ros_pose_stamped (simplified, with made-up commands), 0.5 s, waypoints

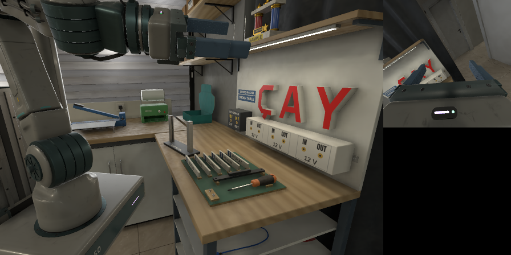R 463 -39 1348, 95 29 -7, 24 -87 -43, 110. Base. Camera 460 -365 1285, -18 95 -25, 98 18 -2
pose: {position: {x: 0.4632, y: -0.0386, z: 1.3482}, orientation: {x: -0.729, y: 0.055, z: -0.635, w: 0.250}}
gripper: {position: 0.1100}
base: {forward: 0.0000, left: 0.0000, turn_left: 0.000}

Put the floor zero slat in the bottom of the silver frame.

pose: {position: {x: 0.4629, y: -0.0385, z: 1.3483}, orientation: {x: -0.729, y: 0.055, z: -0.635, w: 0.250}}
base: {forward: 0.0399, left: 0.0052, turn_left: 0.265}
